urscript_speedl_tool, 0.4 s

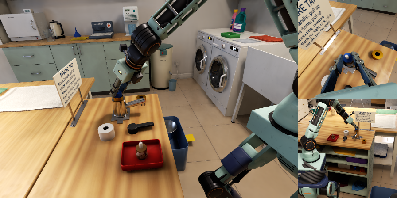R -143 301 596, -47 78 41, 66 0 75, 33. Base. Camera 1206, -2 50 86, 100 4 0

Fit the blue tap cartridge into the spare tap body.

speedl(in_tool([0.011, 0.001, -0.026, -0.01, -0.01, 0.00]), a=5)
rq_move(149)
set_base([0.000, 0.000, 0.000])
